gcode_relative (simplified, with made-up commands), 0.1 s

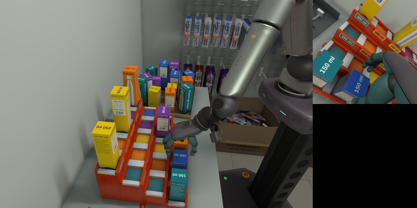R 548 119 149, 0 0 -100, 95 -31 0, 67, tips 15 6 125, 24 89 126, 6 87 126, -10 40 66, -21 39 59. Base. Camera 731 596 721, -16 -80 -59, -98 18 1

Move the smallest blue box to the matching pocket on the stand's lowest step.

G91 G1 X0.6 Y0.0 Z-8.5 A0.0 B0.0 C0.0 S61.3
M100 (index) 0.0 -1.5 0.0
M100 (middle) 0.0 -2.4 0.0
